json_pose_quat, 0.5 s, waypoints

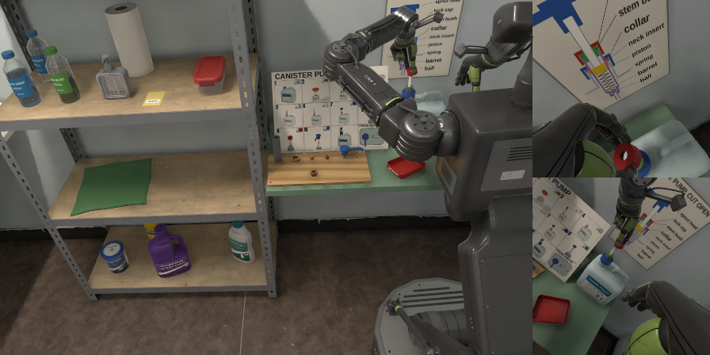R 281 2 1079, 0 0 -100, 100 0 0, 96, tips 15 -12 123, 21 106 124, 4 106 125, -13 107 122, -28 104 102. L 572 66 1013, -17 -22 -96, -98 10 15, 25, tips 15 -25 124, 25 -65 125, 6 -66 125, -10 -43 56, -22 -41 51. Base. Camera -793 560 1742, 76 3 -65, -4 -100 -9
{"right": {"position": [0.281, 0.002, 1.079], "rotation": [0.002, -0.707, -0.707, -0.001], "gripper": 0.096, "thumb": [0.015, -0.012, 0.123], "index": [0.021, 0.106, 0.124], "middle": [0.004, 0.106, 0.125], "ring": [-0.013, 0.107, 0.122], "little": [-0.028, 0.104, 0.102]}, "left": {"position": [0.572, 0.066, 1.013], "rotation": [0.137, 0.671, -0.728, 0.023], "gripper": 0.025, "thumb": [0.015, -0.025, 0.124], "index": [0.025, -0.065, 0.125], "middle": [0.006, -0.066, 0.125], "ring": [-0.010, -0.043, 0.056], "little": [-0.022, -0.041, 0.051]}, "base": [0.000, 0.000, 0.000]}

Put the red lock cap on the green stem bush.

{"right": {"position": [0.281, 0.003, 1.078], "rotation": [0.001, -0.707, -0.707, 0.000]}, "left": {"position": [0.575, 0.067, 1.002], "rotation": [0.135, 0.672, -0.728, 0.023], "gripper": 0.011, "thumb": [0.017, -0.045, 0.118], "index": [0.023, -0.056, 0.122], "middle": [0.006, -0.056, 0.122], "ring": [-0.010, -0.044, 0.055], "little": [-0.021, -0.041, 0.051]}, "base": [0.000, -0.001, -0.001]}
